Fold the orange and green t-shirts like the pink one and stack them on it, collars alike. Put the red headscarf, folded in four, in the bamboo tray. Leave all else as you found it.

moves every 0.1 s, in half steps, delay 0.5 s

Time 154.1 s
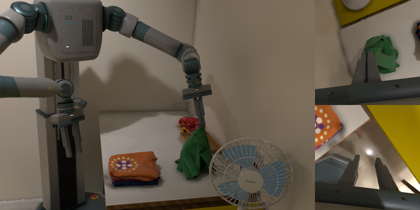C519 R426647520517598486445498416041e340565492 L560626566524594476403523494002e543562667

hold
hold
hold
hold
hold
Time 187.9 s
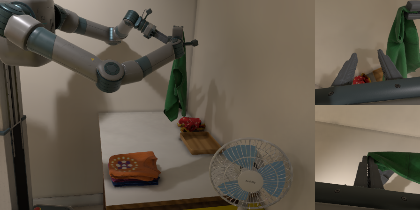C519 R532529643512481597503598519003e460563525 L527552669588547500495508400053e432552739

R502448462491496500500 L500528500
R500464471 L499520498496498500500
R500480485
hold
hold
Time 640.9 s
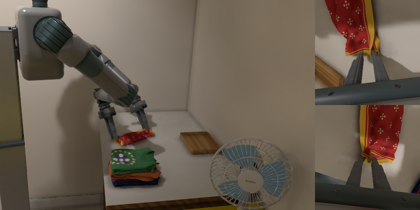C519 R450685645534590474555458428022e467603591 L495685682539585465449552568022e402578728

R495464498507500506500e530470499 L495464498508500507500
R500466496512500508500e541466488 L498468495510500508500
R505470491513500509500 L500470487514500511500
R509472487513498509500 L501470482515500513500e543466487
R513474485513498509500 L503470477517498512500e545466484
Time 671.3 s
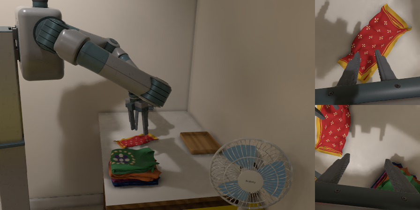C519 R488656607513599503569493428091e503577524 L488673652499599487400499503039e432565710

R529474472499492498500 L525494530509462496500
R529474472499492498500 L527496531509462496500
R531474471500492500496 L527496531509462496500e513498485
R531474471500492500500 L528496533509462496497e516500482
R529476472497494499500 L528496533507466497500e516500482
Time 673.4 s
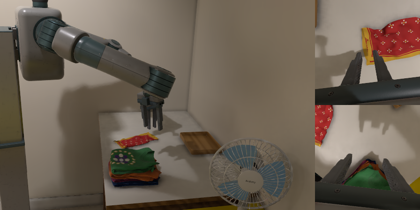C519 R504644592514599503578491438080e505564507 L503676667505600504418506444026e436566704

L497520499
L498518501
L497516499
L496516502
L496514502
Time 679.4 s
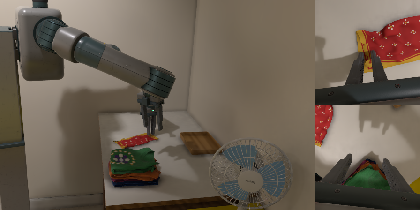C519 R504644592514599503578491438080e505564507 L501685666501600501416502445026e436573700

L499494503498500501500
L498496501
hold
hold
L497504499
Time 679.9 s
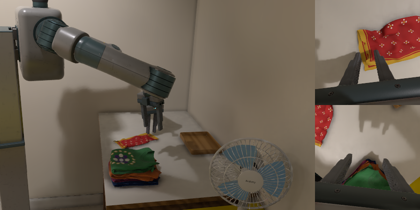C519 R504644592514599503578491438080e505564507 L502683666497600499417497445034e437573699

L497508497
L495512498
L496512500
L496514500
L497514497
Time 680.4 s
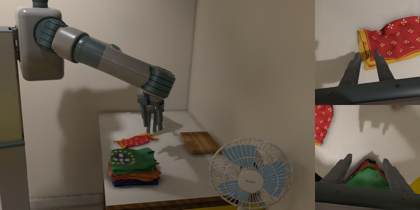C519 R504644592514599503578491438080e505564507 L502682666497600498417497445034e436573699

L497512497
L497512497
L497512499
L496512500
hold
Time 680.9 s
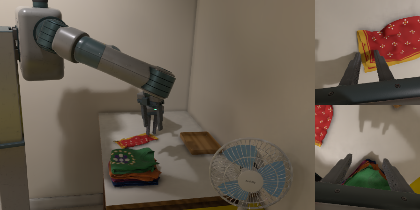C519 R504644592514599503578491438080e505564507 L502686666497600498417497445034e436575698

L496502500500500500497
L497500499500500500509
hold
hold
hold
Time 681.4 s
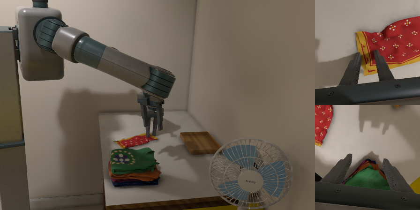C519 R504644592514599503578491438080e505564507 L502689666497600498417497445034e436577696

hold
L496498500
L495498498500500500496
L493498499
L492498497500500500497
hold
L492498497500500500496
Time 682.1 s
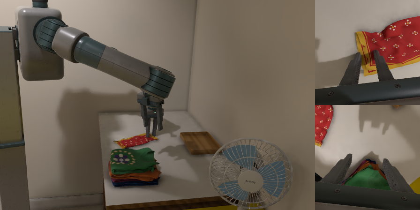C519 R504644592514599503578491438080e505564507 L502689665497600498417497445033e436577696

hold
L493498499500500500497
L493498499
L492498497500500500497
hold
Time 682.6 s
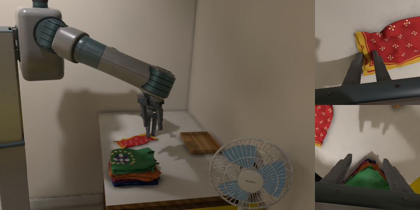C519 R504644592514599503578491438080e505564507 L501689665497600498417497445022e436577696

L493498499500500500496
L493498499
L493498499500500500497
L494498496
L495498498
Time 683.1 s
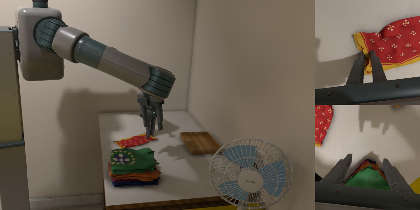C519 R504644592514599503578491438080e505564507 L500689664497600498417497445016e436577697

L495498498
hold
hold
L496498502500500500497
hold
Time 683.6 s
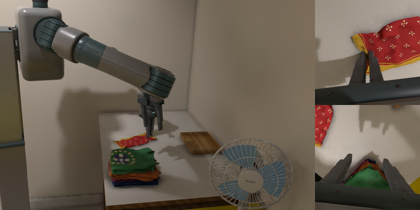C519 R504644592514599503578491438080e505564507 L499689664497600498417497445008e436577697

hold
L498498501499500498506
hold
hold
hold
L497498499500500500495
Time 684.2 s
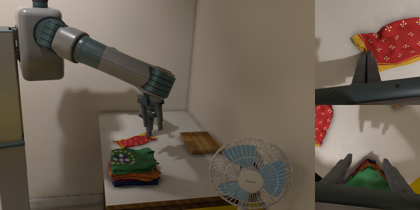C519 R504644592514599503578491438080e505564507 L499689664497600499417497445002e435577697

hold
hold
hold
hold
hold
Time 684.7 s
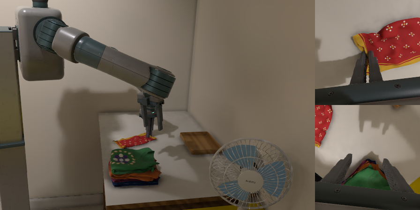C519 R504644592514599503578491438080e505564507 L499689664497600498417497445002e435577698

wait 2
L496490500501500497500e503488503
L493482499504500494500
L492472497505500491500
L490470493507500490500
L488468492507500490500
L486468493508498490500
L482466490508498488500
L482466489508498488500
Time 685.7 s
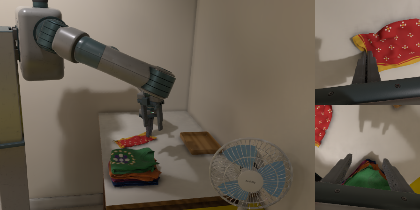C519 R504644592514599503578491438080e505564507 L499687664500600500416499445002e435574700

L479464488509500485500
L475466485509500487500
L474466481509500485500
L471466480510498484500
L469470481510498484500
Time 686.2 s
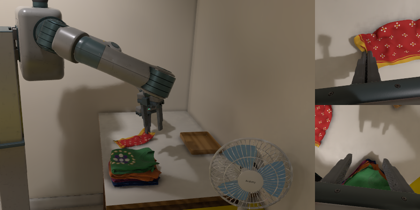C519 R504644592514599503578491438080e505564507 L496681661508600505417510445002e434568705

L466474478510498484500
L465478476510500484500e505496496
L462480475512500483500e507502490
L462484474512498483500
L460488474512498483500
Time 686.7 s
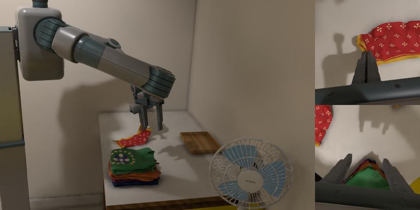C519 R504644592514599503578491438080e505564507 L491673658519597513420523445002e433565708

L461494472512498483500
L462498474512498483500
L462502474512498483500
L462506474512498483500
L464510475511500482500
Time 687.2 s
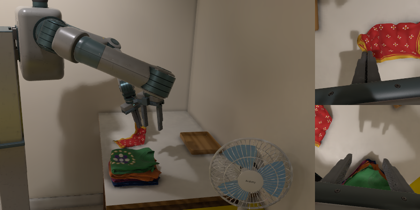C519 R504644592514599503578491438080e505564507 L484669653531593521424537447002e434567707

L464516475511500482500
L469518479512500483500e503544459
L469522479512498483500e503544454
L472522482512498483500
L474524481511498486500
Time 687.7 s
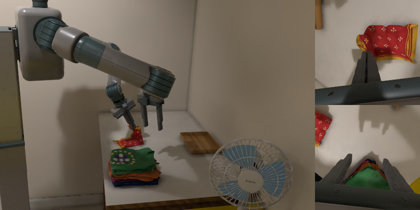C519 R504644592514599503578491438080e505564507 L476669647542586529430551450002e434575701

L475526485508500490500
L481526487
L482528490501500497500
L485526491
L486524493
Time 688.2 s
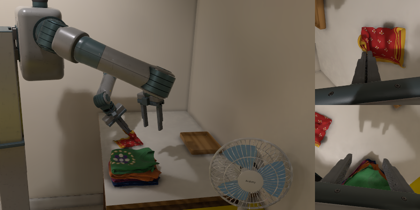C519 R504644592514599503578491438080e505564507 L469674642552577537438564455002e434585691

L488522492
L489522494500498500500
L491520495
hold
hold
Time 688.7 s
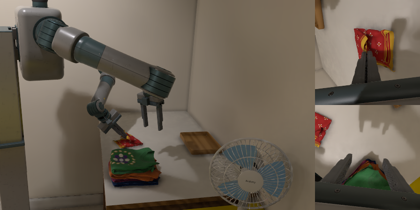C519 R504644592514599503578491438080e505564507 L466680639554574540440567457002e432591687

hold
hold
hold
hold
hold
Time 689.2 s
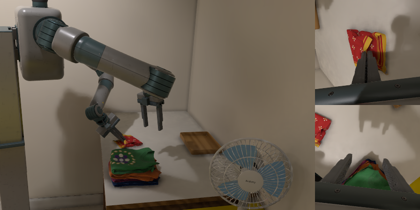C519 R504644592514599503578491438080e505564507 L464684638554574540440567456002e431594685

L495500498
L491500495
L490502493
L490500493
L490500493e504500494
L489500494500500500510
L489498494500500500505
L490498493500500500497
L490496493
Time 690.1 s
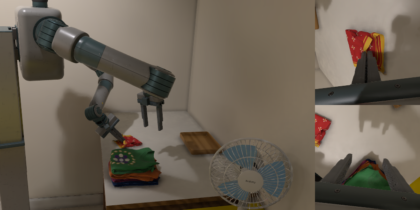C519 R504644592514599503578491438080e505564507 L463685637554574540440567456002e431595684

L490496493499500498507
L490496493
L491496495500500500505
L491496495
L489496494
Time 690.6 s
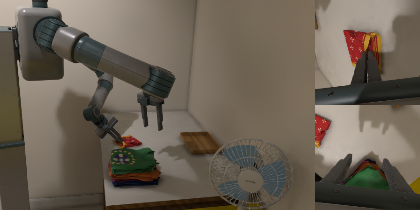C519 R504644592514599503578491438080e505564507 L462685636554574540440567456007e431596683

L486496493
L485496491
L484496490
L483496488
L484496490
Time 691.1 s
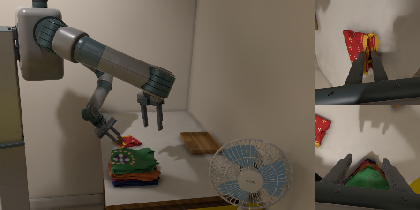C519 R504644592514599503578491438080e505564507 L460684634554574540440567456019e431597682

L485496491
L487492495495500504500
L488488497492500510503e506480519
L491482500489500514500
L492476501490500516503
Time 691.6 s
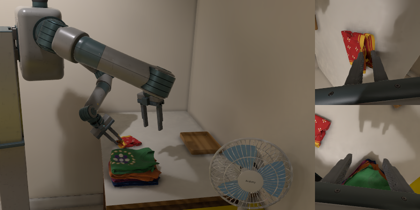C519 R504644592514599503578491438080e505564507 L457684632554574540440567456019e430598681

L491470500490500516500
L494462501490500516500
L494458501487500515500
L494454501487500515500
L494450501488500517503e510456537
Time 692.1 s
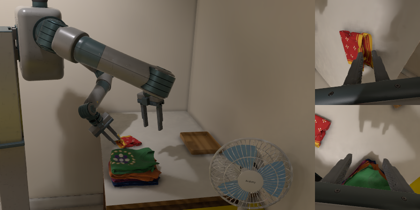C519 R504644592514599503578491438080e505564507 L455682631550578537437562454022e431596683

L496450500490500516500e512454532
L498462501
hold
L496494502498500501500
hold
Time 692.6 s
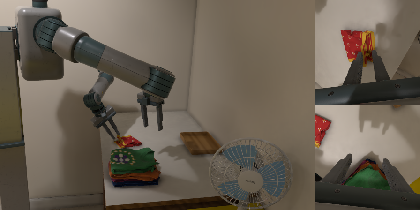C519 R504644592514599503578491438080e505564507 L454673631539587529430549448026e432587692

hold
L508502514494500507497
L521506528491500513496
L529508540487500519500
L530510541485500520500
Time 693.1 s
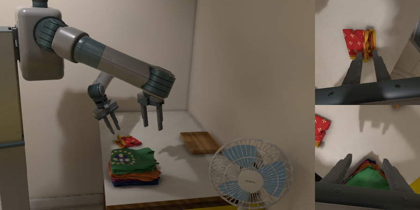C519 R504644592514599503578491438080e505564507 L454668631534591525427542446026e433583695

L526510539483500521500
L525512535483500521497
L523514531483500521500
L522514529483500521500
L521514526485500520500
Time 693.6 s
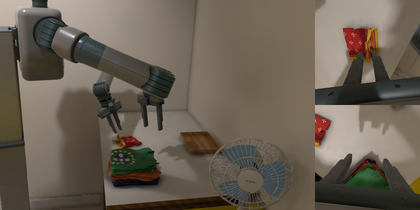C519 R504644592514599503578491438080e505564507 L457669635527594520424533444022e431578703

L517516523485500520496
L513516518485500520500
L510516517483500521500
L506518513483500521500e499498503
L503520507484500518500
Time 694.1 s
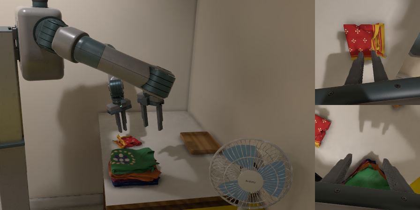C519 R504644592514599503578491438080e505564507 L463672643511599508420513441019e427573711

L502520504491500513500
L500522500
L498524501
L496526500
L496528502
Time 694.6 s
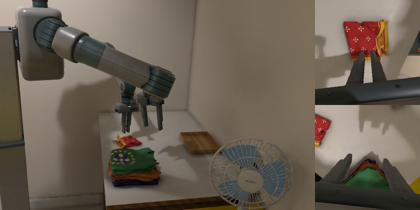C519 R504644592514599503578491438080e505564507 L466676646495600496420493441015e426572712

L496528500
L496530500
L495530498499500498508
L495520498
L492510497500500500508
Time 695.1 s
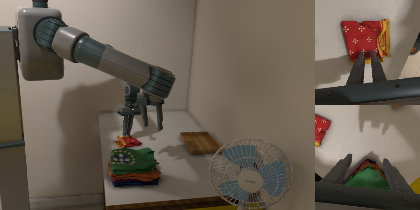C519 R504644592514599503578491438080e505564507 L466682647490599493420488441015e426576710

L491500495
L489498494500500500507
L489498494
L489498494501500497507
L490498493503500497500
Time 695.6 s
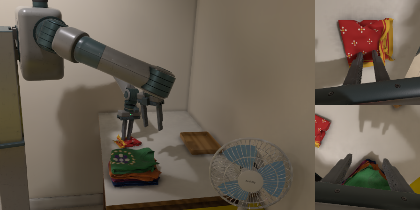C519 R504644592514599503578491438080e505564507 L466688646491599493420488441030e425579709

L490500493503500497507
L490500493503500497500
L489498494503500497507
L489498494
L489498494501500497507
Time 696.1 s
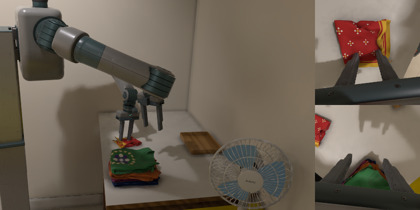C519 R504644592514599503578491438080e505564507 L464688645491599493420489441044e425580709

L491500495501500497500
L491498495501500497507
L490498493
L490498493501500497504
L490500493
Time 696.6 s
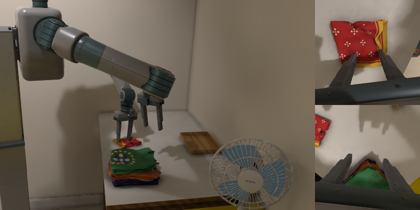C519 R504644592514599503578491438080e505564507 L462688644493600495420492441065e425580709

L491498495
hold
L495496498
L497486499e507488501
L497474499
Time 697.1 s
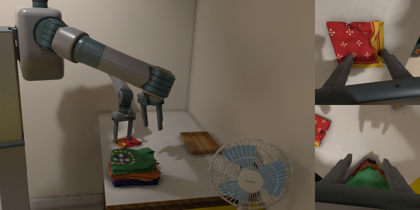C519 R504644592514599503578491438080e505564507 L461688642495600496420494441076e424581709

L498466501
L496464502
L496464502
L498462501
L497464499
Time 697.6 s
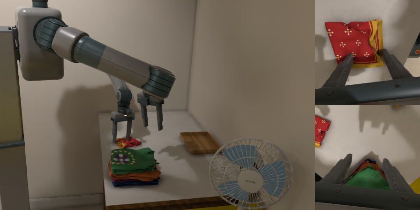C519 R504644592514599503578491438080e505564507 L460687642496600496420494441076e425579709

L497464499
L498476501
hold
hold
hold
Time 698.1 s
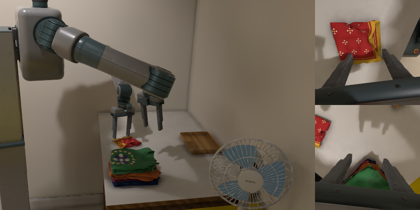C519 R504644592514599503578491438080e505564507 L460680642496600496420494441076e425576711

hold
hold
L497498499
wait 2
L510500498500500500487
L525500497499500503475
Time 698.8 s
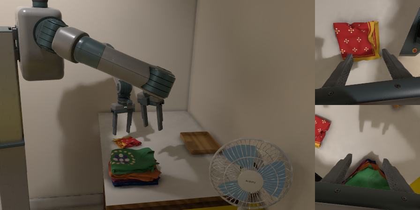C519 R504644592514599503578491438080e505564507 L460675642495600496420494441076e426574712

L533500496
L535500495499500503488
L531502495498500501500
L527502497498500501487
L522504499498500501500
L519504498497500503488
L513506499
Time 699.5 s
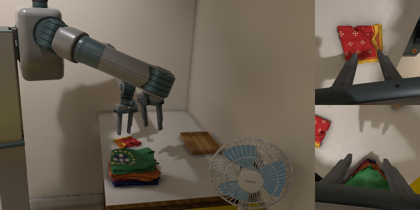C519 R504644592514599503578491438080e505564507 L465676641494600496420493441039e428574710

L508508499
L502510499
L500512500
L498516501e503506492
L498522501
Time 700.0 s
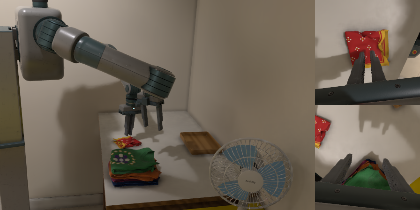C519 R504644592514599503578491438080e505564507 L470677640492599494420490441014e430574707

L498528501
L496532502
L496534500
L493534499500500500509
L495524498
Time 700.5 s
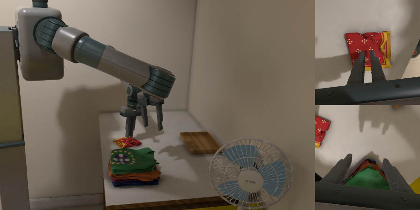C519 R504644592514599503578491438080e505564507 L471680640492599494420490441014e430576705

L492510497500500500509
L491502495
L489498496500500500507
L489498494499500498500
L489500496499500498506
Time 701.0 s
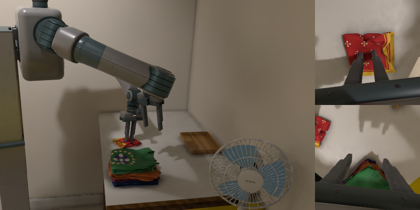C519 R504644592514599503578491438080e505564507 L470688640491599494420489441023e430580703

L489500494501500497500
L490500493503500497507
L490498493
L490500493501500497507
L489498494501500497500
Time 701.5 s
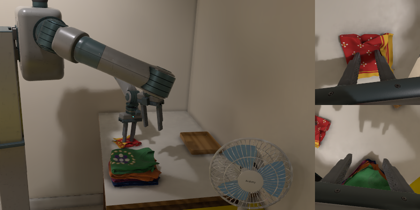C519 R504644592514599503578491438080e505564507 L469688639492599494420490441043e429581703

L489500496501500497506
L489498496
L491498495502500499507
L490498493
L490500493502500499504
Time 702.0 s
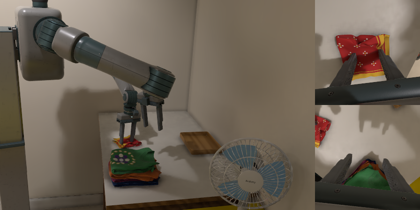C519 R504644592514599503578491438080e505564507 L467688637494600495420493441057e429581703

L490500493501500497500
L491498495
L492498497
L496496500
L496486502
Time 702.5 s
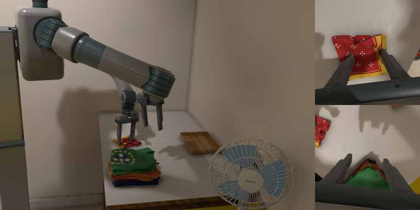C519 R504644592514599503578491438080e505564507 L466688636495600497420494441074e429582703

L498472501e509480505
L501464502
L501462502
L502466504
L504470505500500500492
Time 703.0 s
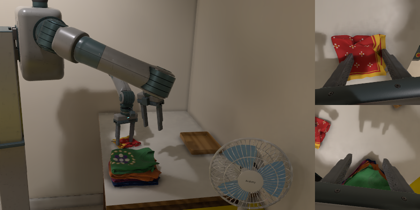C519 R504644592514599503578491438080e505564507 L465687635496600497420495441074e429582703

L505474506
L509476509502502499490
L513478514
L516480517503502497492
L521480521503502497500
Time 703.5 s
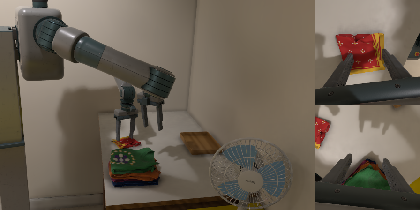C519 R504644592514599503578491438080e505564507 L466681636496600497420495441074e430578705

L524482524503502497492
L528484529501502497500
L529486531501502497492
L533488533501502497500
L532490532503504497500
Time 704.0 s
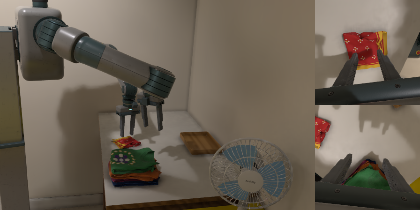C519 R504644592514599503578491438080e505564507 L469676639497600498419497442049e431573706

L522494525
hold
hold
hold
L499510498498498501500e505504491
